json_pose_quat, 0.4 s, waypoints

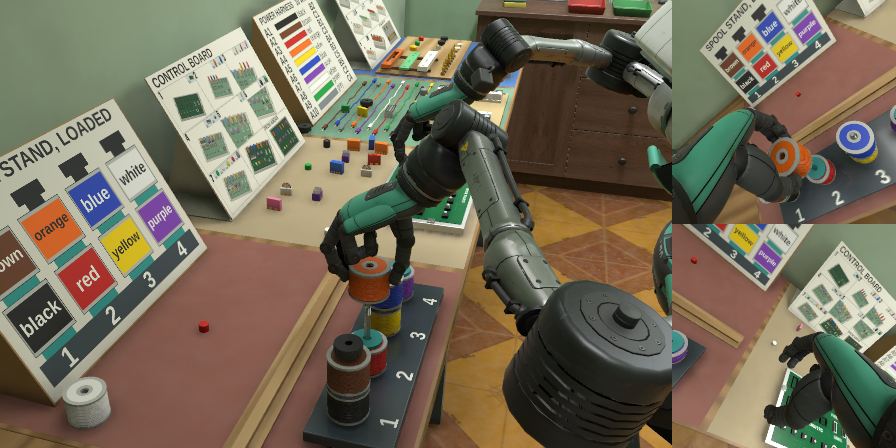R 493 -204 973, 0 0 -100, 100 0 0, 61, tips 15 9 124, 23 85 125, 6 84 125, -10 40 66, -21 39 60. L 492 144 969, 1 1 -100, -100 -3 -1, 45, tips 15 -17 125, 24 -76 125, 6 -76 125, -10 -43 56, -22 -42 51. Base. Camera 297 873 1436, 27 -84 -47, -95 -31 0
{"right": {"position": [0.493, -0.204, 0.973], "rotation": [0.002, -0.708, -0.706, 0.001], "gripper": 0.061, "thumb": [0.015, 0.009, 0.124], "index": [0.023, 0.085, 0.125], "middle": [0.006, 0.084, 0.125], "ring": [-0.010, 0.040, 0.066], "little": [-0.021, 0.039, 0.060]}, "left": {"position": [0.492, 0.144, 0.969], "rotation": [0.008, -0.718, 0.696, 0.002], "gripper": 0.045, "thumb": [0.015, -0.017, 0.125], "index": [0.024, -0.076, 0.125], "middle": [0.006, -0.076, 0.125], "ring": [-0.010, -0.043, 0.056], "little": [-0.022, -0.042, 0.051]}, "base": [0.000, 0.000, 0.000]}

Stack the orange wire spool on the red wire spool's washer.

{"right": {"little": [-0.021, 0.039, 0.059]}, "left": {"position": [0.492, 0.144, 0.952], "rotation": [0.005, -0.718, 0.697, 0.003], "gripper": 0.030, "thumb": [0.016, -0.030, 0.123], "index": [0.023, -0.069, 0.124], "middle": [0.006, -0.069, 0.124]}}
